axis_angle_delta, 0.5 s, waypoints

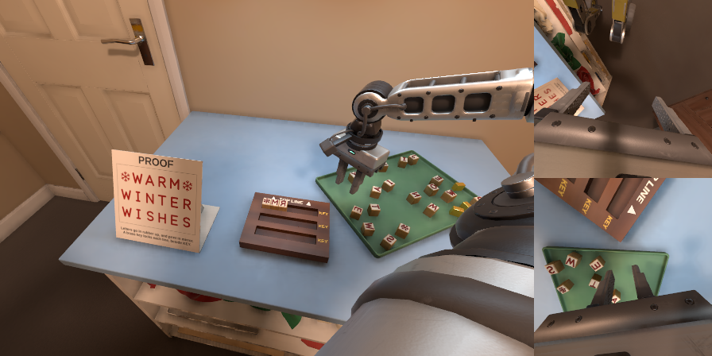R 316 -455 70, 0 0 -100, 100 1 0, 32. L 283 189 277, 0 0 -100, 0 100 0, 110. Base. Head -37 43. Camera 106 -50 473, 58 -44 -68, -61 -79 0

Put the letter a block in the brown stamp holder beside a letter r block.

right position: -3.9 -8.6 -0.9; rotation: 0.00 0.00 1.00 29.8
left position: 0.0 0.0 0.0
